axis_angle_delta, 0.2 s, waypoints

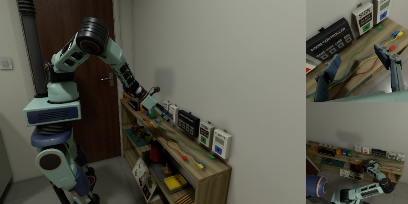R 547 -188 159, 68 -33 -65, -43 -90 1, 91. Base. Camera 113 -924 501, 39 88 -28, 91 -41 0

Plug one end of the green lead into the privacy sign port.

position: 1.1 -0.8 -2.5; rotation: 0.00 0.00 -1.00 7.5; gripper: 5.1
base: 0.0 0.0 0.0
